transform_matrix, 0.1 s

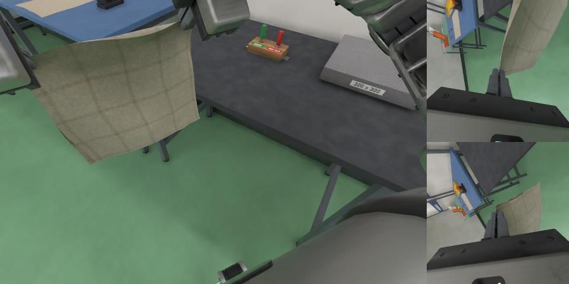R 444 -135 322, 74 9 -67, -67 -7 -74, 2. L 417 90 321, 73 10 -68, -67 -8 -74, 2. Base. Head -24 52. Camera 108 -31 455, 56 -25 -79, -41 -91 0
right matrix: 0.116 -0.666 0.737 0.444 -0.993 -0.075 0.089 -0.135 -0.004 -0.742 -0.671 0.322; gripper: 0.002
left matrix: 0.128 -0.670 0.731 0.417 -0.992 -0.083 0.098 0.090 -0.005 -0.738 -0.675 0.321; gripper: 0.002
base: 0.000 0.000 0.000
head: -0.419 0.907

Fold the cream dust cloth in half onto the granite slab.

right matrix: 0.117 -0.666 0.737 0.444 -0.993 -0.076 0.089 -0.135 -0.004 -0.742 -0.670 0.322; gripper: 0.000
left matrix: 0.129 -0.670 0.731 0.417 -0.992 -0.084 0.098 0.090 -0.005 -0.738 -0.675 0.321; gripper: 0.000
base: 0.006 0.000 -0.018
head: -0.418 0.905
